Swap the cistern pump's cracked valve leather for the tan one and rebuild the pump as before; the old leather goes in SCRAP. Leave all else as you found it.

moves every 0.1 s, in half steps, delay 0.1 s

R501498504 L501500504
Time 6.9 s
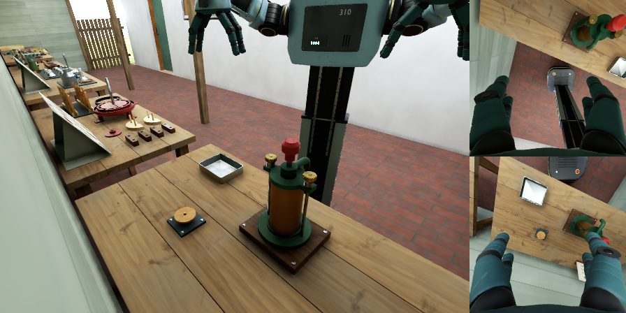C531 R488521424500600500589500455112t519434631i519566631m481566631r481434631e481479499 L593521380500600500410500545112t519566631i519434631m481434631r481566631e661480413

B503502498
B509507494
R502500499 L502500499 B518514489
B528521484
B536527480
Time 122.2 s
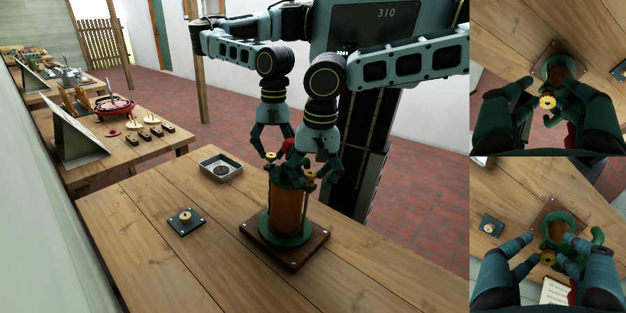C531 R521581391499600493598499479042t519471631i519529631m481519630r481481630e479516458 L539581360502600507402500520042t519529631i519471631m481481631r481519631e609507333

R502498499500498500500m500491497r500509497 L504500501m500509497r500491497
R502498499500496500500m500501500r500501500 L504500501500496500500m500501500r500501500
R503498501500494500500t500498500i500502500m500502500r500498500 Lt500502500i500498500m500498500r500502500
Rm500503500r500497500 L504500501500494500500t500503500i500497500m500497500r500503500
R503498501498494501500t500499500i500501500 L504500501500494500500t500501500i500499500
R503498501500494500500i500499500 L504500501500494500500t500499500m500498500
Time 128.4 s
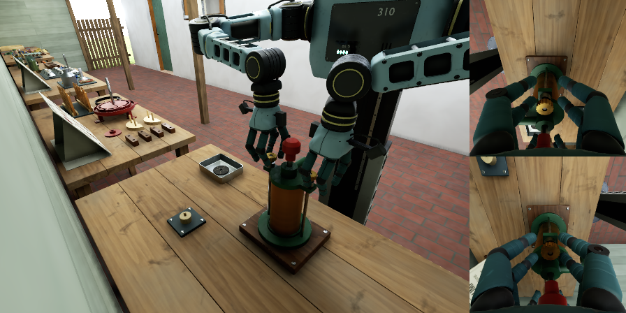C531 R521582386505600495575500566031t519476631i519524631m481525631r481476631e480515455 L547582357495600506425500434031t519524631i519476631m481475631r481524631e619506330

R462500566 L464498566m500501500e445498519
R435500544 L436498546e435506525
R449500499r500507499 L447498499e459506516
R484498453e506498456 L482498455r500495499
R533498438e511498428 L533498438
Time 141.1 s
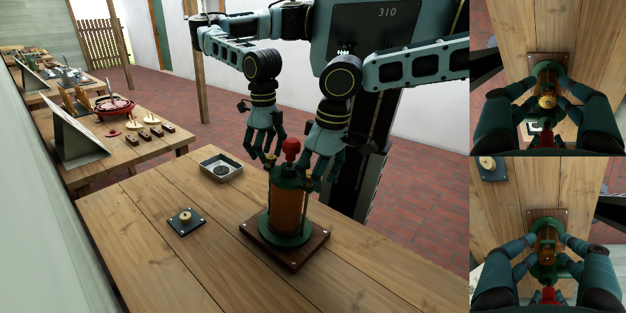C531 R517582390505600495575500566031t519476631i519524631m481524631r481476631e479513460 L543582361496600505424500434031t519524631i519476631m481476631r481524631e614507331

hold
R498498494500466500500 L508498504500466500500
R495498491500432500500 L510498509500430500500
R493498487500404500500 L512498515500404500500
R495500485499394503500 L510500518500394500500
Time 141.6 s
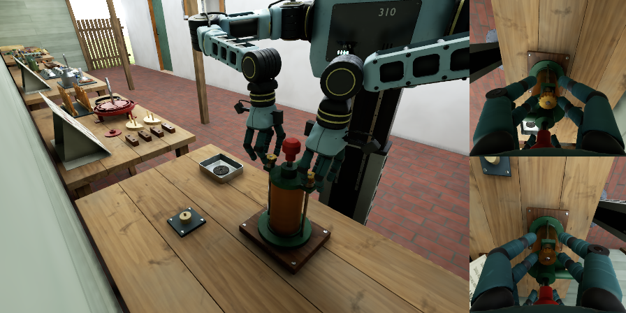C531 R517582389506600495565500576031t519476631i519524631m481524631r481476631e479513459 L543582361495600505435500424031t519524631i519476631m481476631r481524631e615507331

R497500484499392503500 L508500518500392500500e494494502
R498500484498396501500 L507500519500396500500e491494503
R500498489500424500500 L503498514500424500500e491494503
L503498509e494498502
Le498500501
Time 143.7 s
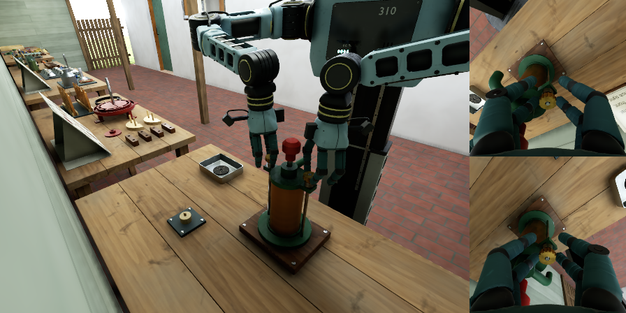C531 R516582386507600501493500600031t519476631i519524631m481518631r481480631e480513454 L545582365493600500507500400031t519524631i519476631m481480631r481520631e614506331

Rm500481493r500519493
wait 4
R502498506500524500500 L501500497500526500500
R501498510500550500500 L499500492500552500500
R503498514500570500500 L499498490500570500500
R505500513500580500500 L498498488500578500500
R505500515500582500500 L496500489500582500500
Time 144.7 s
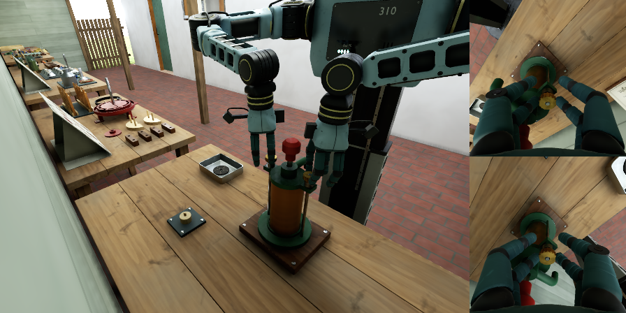C531 R516582387507600499520500598031t519476631i519524631m481518631r481480631e479513456 L545582363494600502481500402031t519524631i519476631m481480631r481520631e615506331

R507498514500582500500e496498514 L494500489501584502500
R509498514500582500500e497494510 L495500491500584500500e496500501
R509498514500582500500 L495498491500582500500
R510498511500582500500 L493498492498582501500
R512498511500582500500 L491498493498584501500
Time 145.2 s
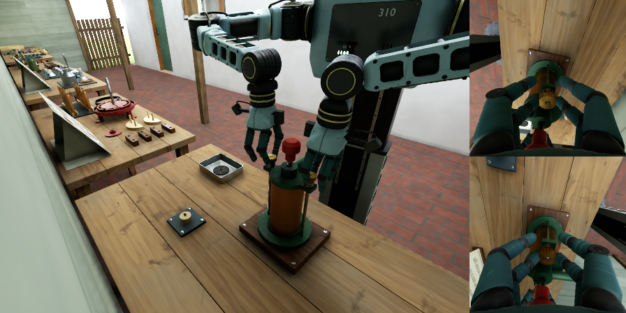C531 R517582390505600495570500572031t519476631i519524631m481518631r481480631e479513459 L543582361496600505430501428031t519524631i519476631m481481631r481519631e614507331

R514498510499584498500 L490498495501584502500
R513498508499584498500 L490498495500584500500
R515498507499584498500 L489498498500584500500
R515498505500580500500 L489498500500580500500
R512498504500566500500 L492500501501566502500
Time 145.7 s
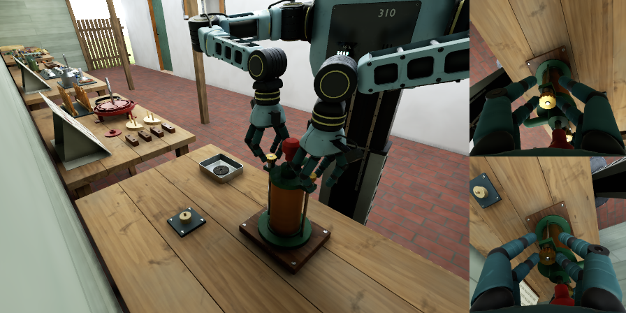C531 R519582391502600493598500522031t519476631i519524631m481519631r481480631e479514459 L541582360499600507403501478031t519524631i519476631m481480631r481520631e611508332

R498498501500480500500 L507500502500480500500
hold
L508498506
hold
hold
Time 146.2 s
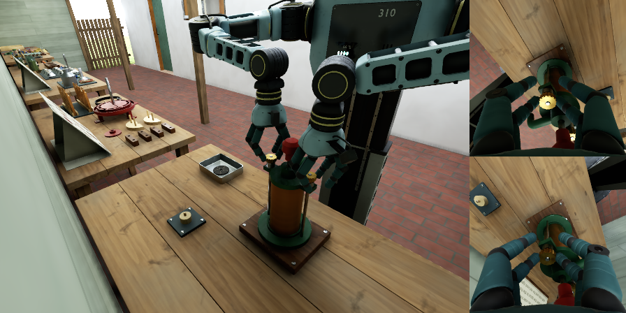C531 R519582391502600493597500524031t519476631i519524631m481519631r481480631e479515459 L541582360499600507403501476031t519524631i519476631m481480631r481520631e612508332

R507500502500524500500
R510500503500548500500
R513500502500568500500
R515498501500572500500e503500484
R511498500500554500500
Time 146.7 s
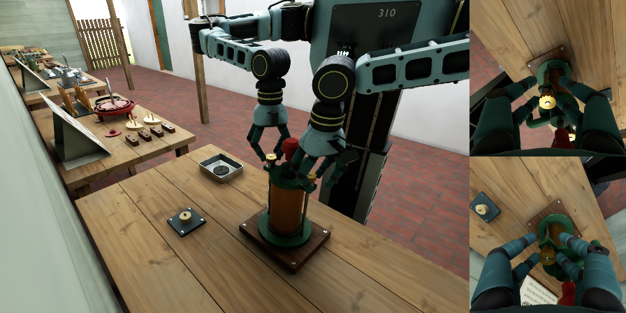C531 R520582391500600493600500500031t519476631i519524631m481519631r481480631e479515458 L541582360499600507403501475031t519524631i519476631m481480631r481520631e612508332

R499500503500482500500
hold
hold
hold
R501498502
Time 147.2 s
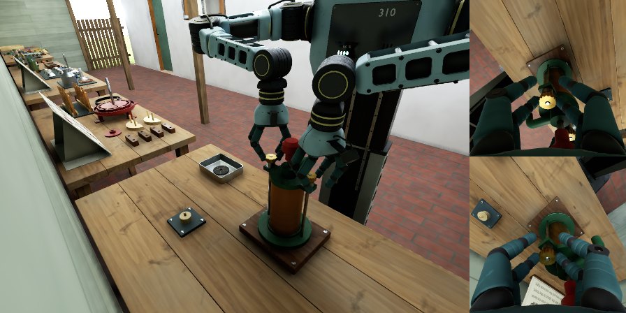C531 R520582391500600493600500502031t519476631i519524631m481519631r481480631e479515458 L541582360499600507403501475031t519524631i519476631m481480631r481520631e612508332

Rm500489497r500511497 Lm500510497r500490497
Rm500499500r500501500 Lm500501500r500499500
Rt500498500i500502500m500502500r500498500 Lt500502500i500498500m500498500r500502500
Rt500495500i500505500m500504500r500496500 Lt500505500i500495500m500496500r500504500
Rt500491500i500510500m500513499r500488499 Lt500510500i500490500m500487499r500512499
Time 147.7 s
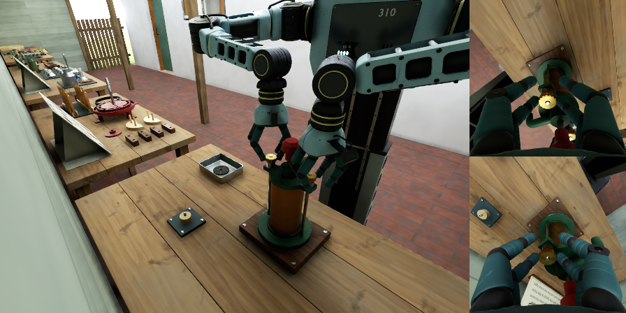C531 R520582391500600493600500502035t519474631i519525631m481521632r481478632e479515458 L541582360499600507403501475035t519526631i519475631m481478632r481522632e612508332

Rt500488500i500513500m500519499r500482499 Lt500512500i500487500m500482499r500518499
Rm500515499r500486499 Li500490500m500486499r500514499
Rr500492500 Lr500508500
Rm500503500 Lt500502500
hold
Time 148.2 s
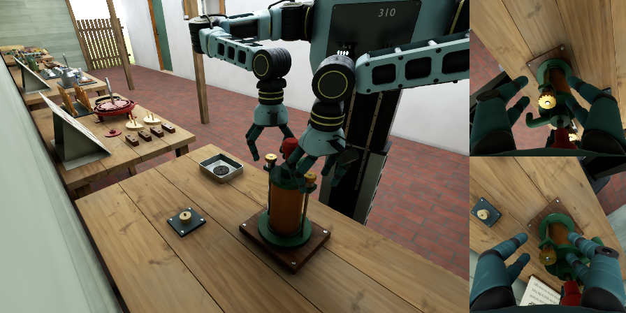C531 R520582391500600493600500502059t519462631i519538631m481538631r481462631e479515458 L541582360499600507403501475058t519537631i519463631m481462631r481538631e612508332

R503492501 L503492501
R503476501 L503476501
R498456507 L507456495
R489436517 L516436486
R474424535m500499500 L532424470
R455418554 L550418449
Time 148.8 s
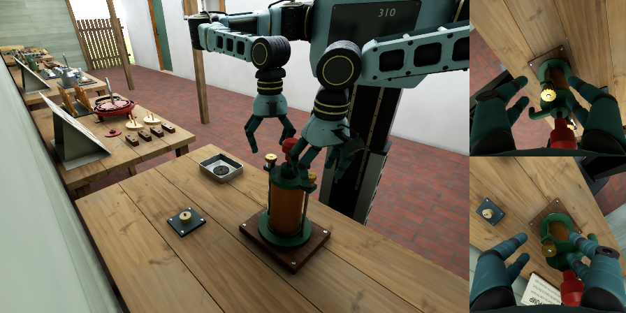C531 R519575392500600493600500502059t519462631i519538631m481539631r481462631e479513460 L542575358499600507403501474059t519538631i519462631m481461631r481538631e613506331

R445422566 L560420437
R442428571 L564426433
R446438563 L558438442
R458452551 L547452452
R472468535 L533468467
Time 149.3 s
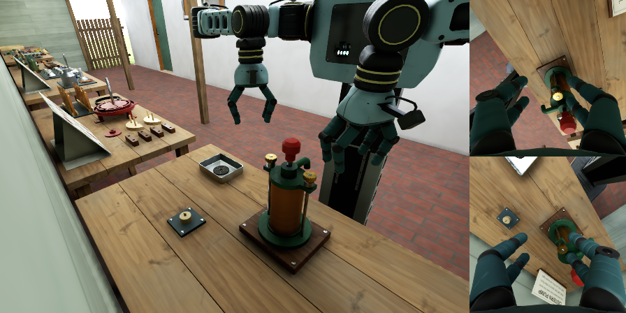C531 R507559406500600492600500502059t519462631i519538631m481538631r481462631e479507481 L554559346498600507403500474059t519538631i519462631m481461631r481538631e630499328

R484482520 L519482481
hold
hold
hold
hold
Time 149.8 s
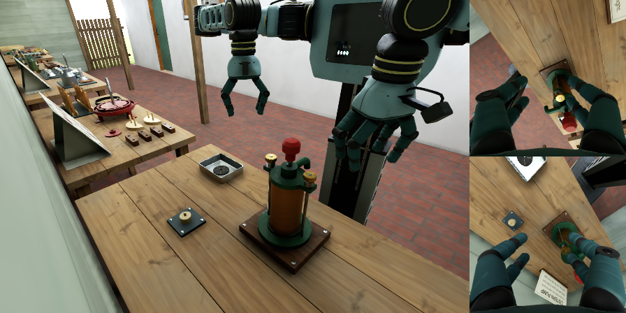C531 R505557408501600493600500502059t519462631i519538631m481538631r481462631e479507484 L556557343499600507403501475059t519538631i519462631m481461631r481538631e632499328

hold
hold
hold
hold
hold
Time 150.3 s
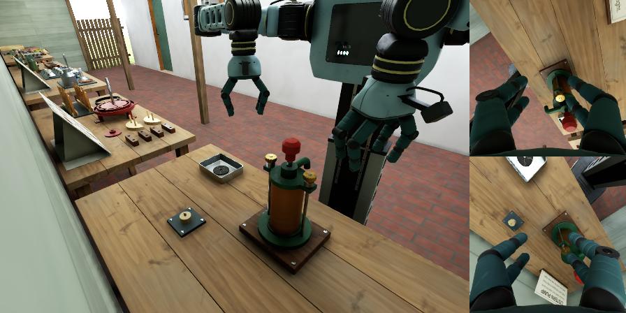C531 R505557408500600493600500502059t519462631i519538631m481538631r481462631e479507484 L556557343499600507403501474059t519538631i519462631m481461631r481538631e632499328

hold
hold
hold
hold
hold
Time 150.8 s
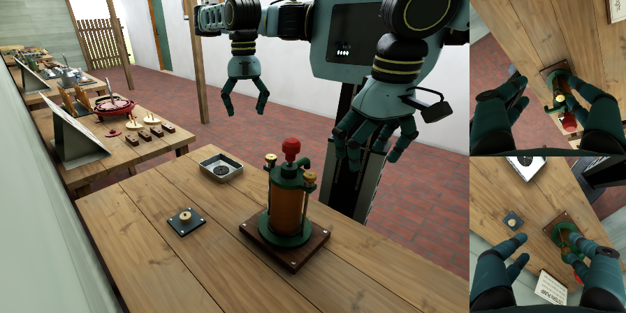C531 R505557408500600493600500502059t519462631i519538631m481538631r481462631e479507484 L556557343499600507403501474059t519538631i519462631m481461631r481538631e632499328

done
